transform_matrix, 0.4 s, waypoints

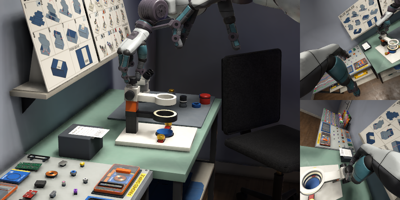R 863 77 221, 0 0 -100, 57 82 0, 15, tips 21 33 153, 23 82 155, 9 56 79. L 567 445 426, 0 0 -100, -100 0 0, 119, tips 22 14 152, 30 -130 154, 6 -130 154. Base. Camera 436 1715 662, 21 -93 -30, -98 -22 1
right matrix: -0.822 0.570 0.000 0.863 0.570 0.822 -0.002 0.077 -0.001 -0.002 -1.000 0.221; gripper: 0.015; thumb: 0.021 0.033 0.153; index: 0.023 0.082 0.155; middle: 0.009 0.056 0.079
left matrix: -0.001 -1.000 0.002 0.567 -1.000 0.001 -0.002 0.445 0.002 -0.002 -1.000 0.426; gripper: 0.119; thumb: 0.022 0.014 0.152; index: 0.030 -0.130 0.154; middle: 0.006 -0.130 0.154
base: 0.000 0.000 0.000

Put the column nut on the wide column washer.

right matrix: -0.821 0.570 0.000 0.863 0.570 0.821 -0.002 0.077 -0.002 -0.002 -1.000 0.217; gripper: 0.001; thumb: 0.022 0.035 0.152; index: 0.023 0.082 0.154; middle: 0.009 0.056 0.081
